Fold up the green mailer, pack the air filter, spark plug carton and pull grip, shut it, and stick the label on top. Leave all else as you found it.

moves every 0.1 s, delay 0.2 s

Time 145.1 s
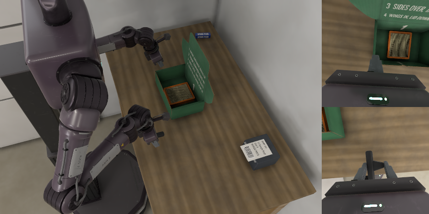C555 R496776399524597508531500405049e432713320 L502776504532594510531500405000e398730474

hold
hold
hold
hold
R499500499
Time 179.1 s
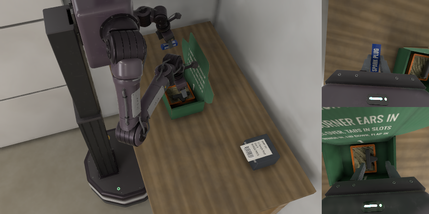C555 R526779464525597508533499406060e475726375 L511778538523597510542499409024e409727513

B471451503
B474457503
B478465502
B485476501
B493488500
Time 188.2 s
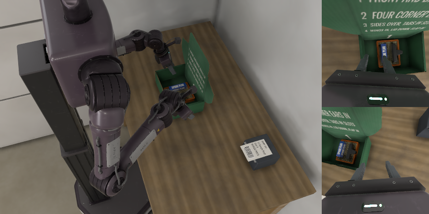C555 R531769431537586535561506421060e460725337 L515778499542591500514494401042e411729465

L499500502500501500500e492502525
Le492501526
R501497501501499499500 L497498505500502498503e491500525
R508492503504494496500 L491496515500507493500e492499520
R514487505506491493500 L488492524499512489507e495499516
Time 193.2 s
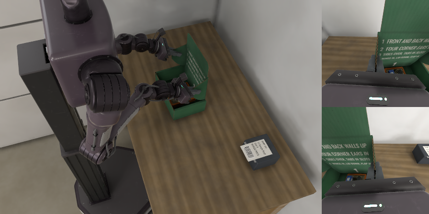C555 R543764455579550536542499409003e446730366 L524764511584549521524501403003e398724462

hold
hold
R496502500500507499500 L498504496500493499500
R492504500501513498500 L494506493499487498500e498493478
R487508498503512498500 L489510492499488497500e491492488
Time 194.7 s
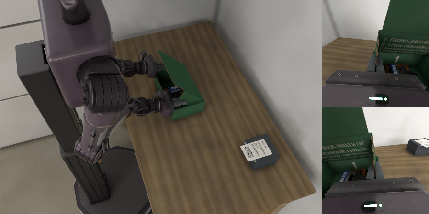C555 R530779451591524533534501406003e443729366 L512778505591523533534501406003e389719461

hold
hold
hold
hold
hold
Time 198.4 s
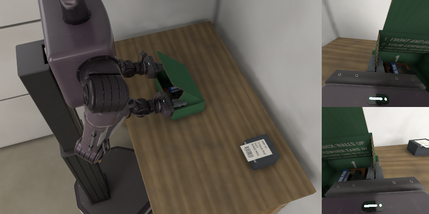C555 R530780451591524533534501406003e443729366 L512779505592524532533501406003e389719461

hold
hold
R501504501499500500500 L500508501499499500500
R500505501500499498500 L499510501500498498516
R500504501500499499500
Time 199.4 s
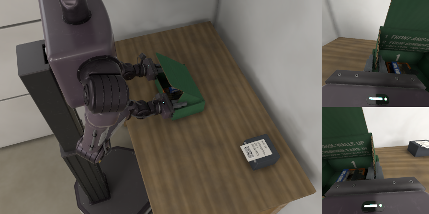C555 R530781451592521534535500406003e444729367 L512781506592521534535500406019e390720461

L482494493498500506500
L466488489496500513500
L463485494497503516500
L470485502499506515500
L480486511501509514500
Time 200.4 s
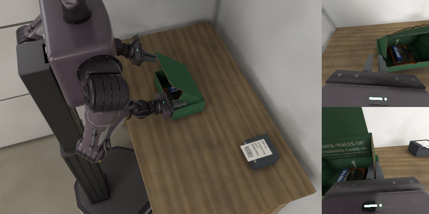C555 R530781452592521534535500406003e444729366 L494770511581556519515512402016e371705471

L529491512506513510500
L531492510507513510500
L532492510507513511500
L532493508507513510493
L532495504506514509500
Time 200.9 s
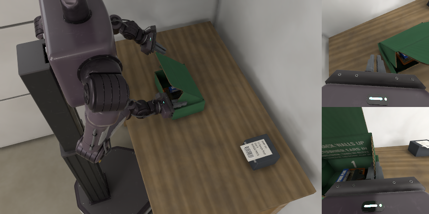C555 R530781452592521534535500406003e444729366 L507766518571570507486524404007e381711495

L532498499506515509500
L532502494506516507500
L532505488505516506500
L532506484504516505500
L532507483504517504500
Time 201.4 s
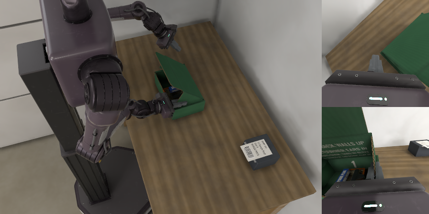C555 R530781452592521534535500406003e444729366 L525766518559581498456530415000e405716516

L532508482504517504500
L530509481504517504500
L522512474503517502500
L513515466502517500500
L508517462501516499500
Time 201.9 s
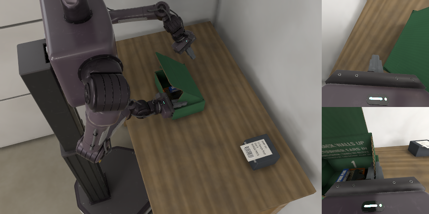C555 R530781452592521534535500406003e444729366 L541770511551585488432531434000e430718520

R500502498499500501516 L508517462501516499500
L509518463501517499500
L507518466501516499500
L499520477500509499500
R499501498 L492520489
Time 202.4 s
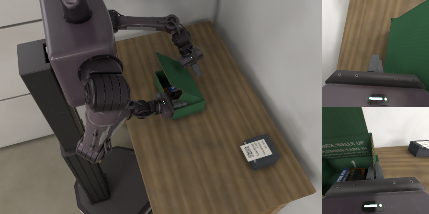C555 R530781452591521535536500407003e444729366 L548781489544586473413533462000e441720516

R493497498499500505500 L490515495500500500500
R487496496497500509500 L494507497
R486496495496500511500 L495503498
R485495493496500511503 L496502498
R475488489496500510500
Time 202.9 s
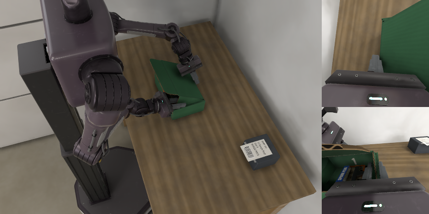C555 R527781451589531534535500406019e441728364 L546788485543586471411533467000e441721514

R464482486496499509505 L498501499
R463484486497493507500
R470489487497487505505
R476493488498484504500
R480495490498483503505
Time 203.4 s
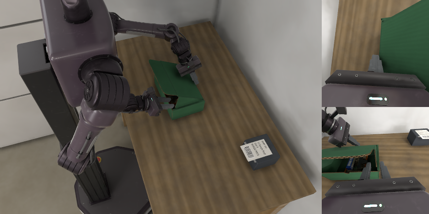C555 R512774445580548537542499409031e432723353 L545788485543586471411533467000e441721514

R481496492498483502500e518490461
R481496492498483502505
R481496494498483502500
R482495496498483502505
R484494500497483502500
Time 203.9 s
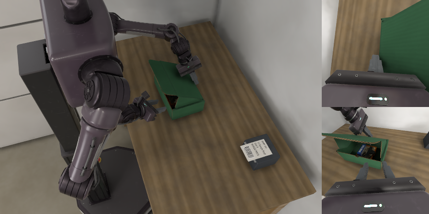C555 R501771440562554557569498428042e439716331 L545788485543586471411533467000e441721514

R485493503497483502504
R486492505497483501500
R487492508496483501504
R489492511496483500500
R490491513496483500505
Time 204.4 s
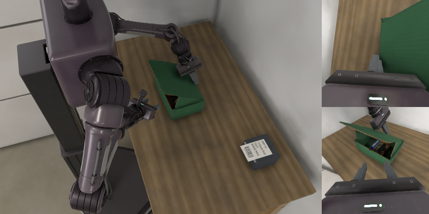C555 R493768441541559570587498451051e451711319 L545788485543586471411533467000e441721514

R490491515496483500500
R491490516496483500504
R491490516496483500500
R491490516496483500504
R491490516496483500500
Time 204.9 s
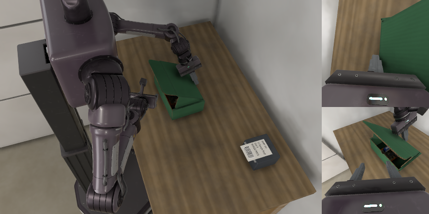C555 R487763449516565574599495484064e462714320 L545788485543586471411533467000e441721514

R491490516496483500504
R491490515496482500500
R491491515496482500505
R491491515496483500500
R491491513495484500500
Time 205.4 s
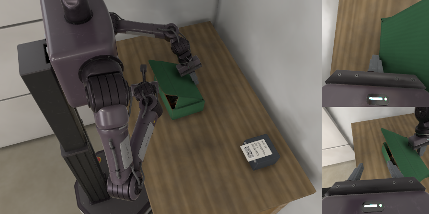C555 R483758458493571570598494517076e474722331 L545788485543586471411533467000e440721514

R494494507497490500500
R497498502499496500500
hold
hold
hold
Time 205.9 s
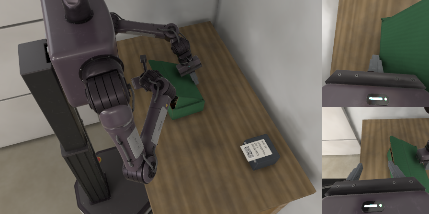C555 R481755463481574564594495535077e484727346 L545788485543586471411533467000e440721514

hold
R498500499
R498500498
hold
hold
hold
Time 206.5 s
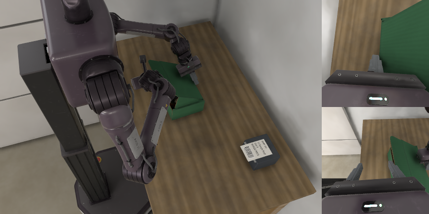C555 R480755462480574564594495535077e484727346 L545788485543586471412533467000e440722514

hold
hold
hold
hold
hold
hold
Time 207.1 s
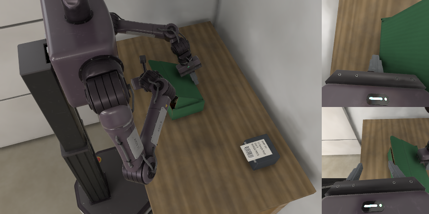C555 R480755462480574564594495535077e484727346 L545788485543586471412533467000e440722514

hold
hold
hold
hold
hold
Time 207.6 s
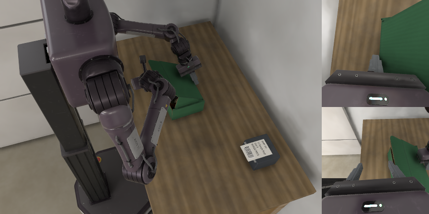C555 R480755462480574564594495535077e484727346 L545788485543586471412533467000e440722514

hold
hold
hold
hold
hold
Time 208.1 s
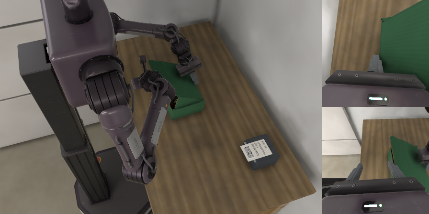C555 R480755462480574564594495535077e484727346 L545788485543586471412533467000e440722514

hold
hold
hold
hold
hold
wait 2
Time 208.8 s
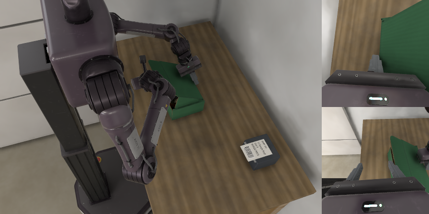C555 R480755462480574564594495535077e484727346 L545788485543586471412533467000e440722514

hold
hold
hold
hold
hold
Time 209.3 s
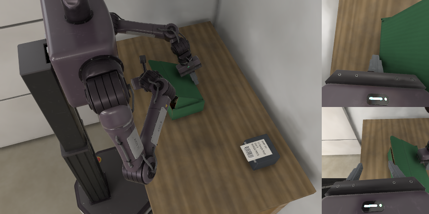C555 R480755462480574564594495535077e484727346 L545788485543586471412533467000e440722514

hold
hold
hold
hold
hold
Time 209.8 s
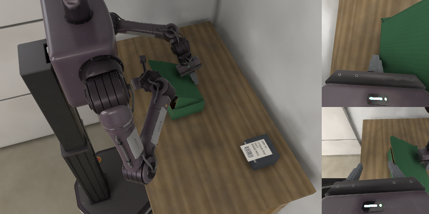C555 R480755462480574564594495535077e484727346 L545788485543586471412533467000e440722514

hold
hold
hold
hold
R504505502500499500500 L498500502
R509510505 L496500503500498500500
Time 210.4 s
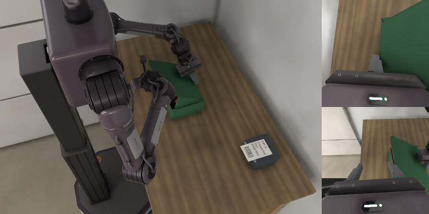C555 R480755462480574564594495535077e484727346 L545788485543586471412533467000e440722514

R508510505500499500500
R504509502 L498500502500499499500
R501511500
R499514499 L497501499
R499518498
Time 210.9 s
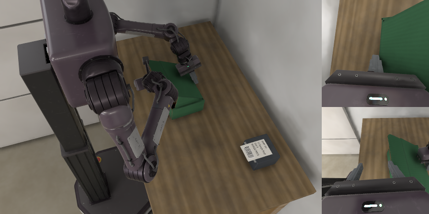C555 R483759464479574564593495537075e485727348 L545788486543586472412533466000e440721514

R500522498
R503525500 L497501498499500501500
R506528501 L496501498
R513529503
R519528506
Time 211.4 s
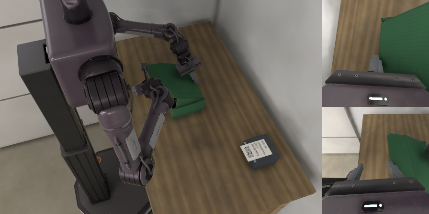C555 R480768463478574563593495538073e482727344 L546788486544585472413534465000e440721514

R523523508 L494501497500500502500
R526517509501501498500
R529511510502501496500 L495501497499500501500
R527506509502501494500 L496502497499500499500
R517503506503501492500 L497501498502501493500
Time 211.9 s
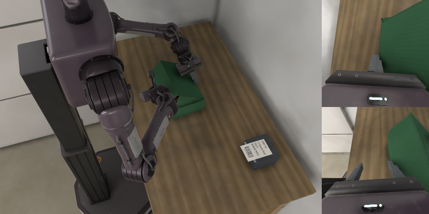C555 R489782466479574563593495537075e484727348 L545788486543586472412532465000e440721514

R505503502504501491500 L498501499504500487500e474504499
R498502499505500490500 L497501499505500484500
R494501497505500489500 L497501499505500483500
R484500492504501488500 L498500500506499482500
R474498486504501489500 L498500500506499481500
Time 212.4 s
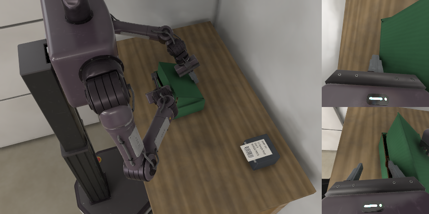C555 R495786469488573567591481536076e484727348 L545787486553581476417545468000e433722514

R468496478503500493500 L498499500506500480500
R469494472502500496500 L498499500507500481500
R471493469501500497500 L499498500507499481500
R473494470501500498500 L499498500506499483500
R483496482 L498498500504499489500
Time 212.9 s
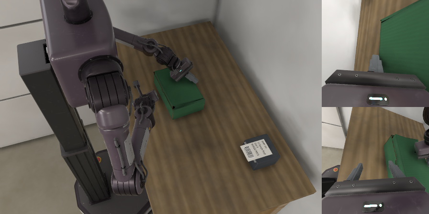C555 R482784460500570572587465534077e476723333 L545786486577562485436573476000e420722514

R494499494
L499503500
hold
L499502500499500498500
hold
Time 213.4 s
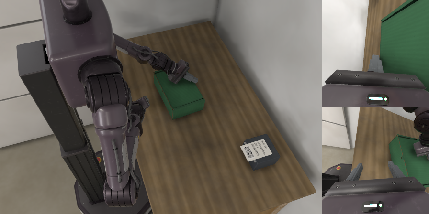C555 R475782451501569572586463534077e473718325 L545785486585551489448583481000e417723512

hold
hold
hold
hold
hold
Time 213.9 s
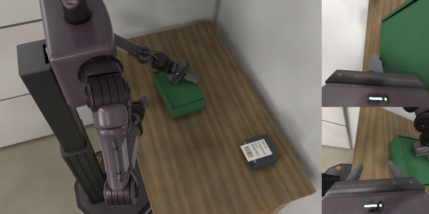C555 R475782451501569572586463534077e473718325 L545785486585551489448583481000e417723512

hold
hold
hold
hold
hold
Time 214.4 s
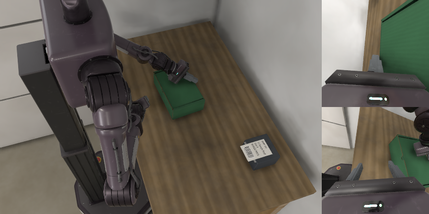C555 R475782451501569572586463534077e473718325 L545785486585551489448583481000e417723512

hold
hold
hold
hold
hold
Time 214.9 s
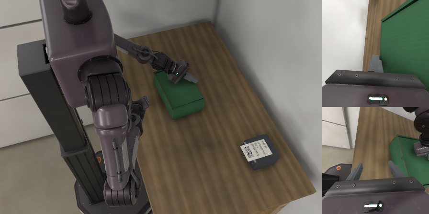C555 R475782451501569572586463534077e473718325 L545785486585551489448583481000e417723512

hold
hold
hold
hold
hold
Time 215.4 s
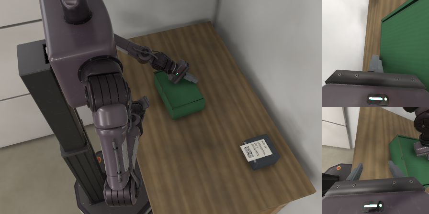C555 R475782451501569572586463534077e473718325 L545785486585551489448583481000e417723512

hold
hold
hold
hold
hold
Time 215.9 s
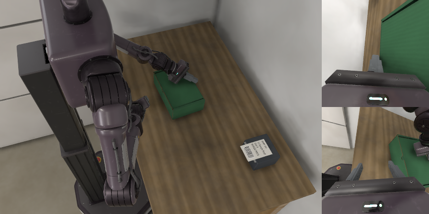C555 R475782451501569572586463534077e473718325 L545785486585551489448583481000e417723512

hold
hold
hold
hold
hold
hold
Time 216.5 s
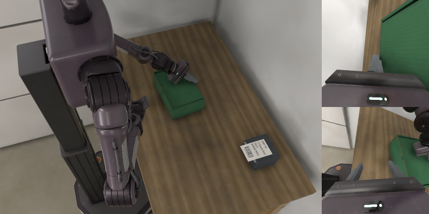C555 R475782451501569572586463534077e473718325 L545785486585551489448583481000e417723512

hold
hold
hold
hold
hold
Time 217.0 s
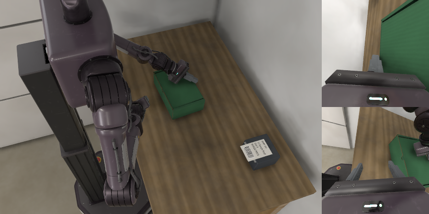C555 R475782451501569572586463534077e473718325 L545785486585551489448583481000e417723512

hold
R520502488500504493495 L499500500499500499500
R542504476500508486490 L499499500
R549504470499509484500 L498497500499499499500
R548504470499509484490 L498496500499499500500
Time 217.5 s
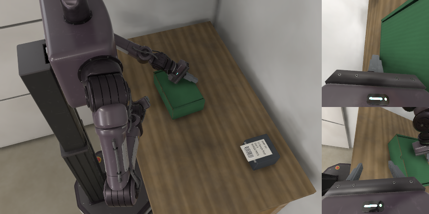C555 R479783450506569572586459532077e473717324 L545785486585551489447583481000e417722512

R548504470500509484500 L498495500
R548504470500509484495 L499494501499500500500
R548503471499509484500 L499494501499500501500
R548503470499510483495 L499495500499500501500
R548503470500510483500 L499495500499500501500
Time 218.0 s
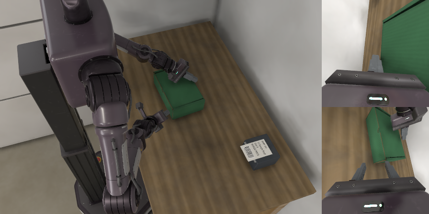C555 R503785435534564569576438520057e474711317 L545784486585552489447582479000e416722512

R548503470500509484495 L498495500
R547502470499509484500 L499495500500500501500
R547502470499510484495 L499496501500499502500
R546502470500510484500 L499495501499499502500
R546502470500509484494 L498495500
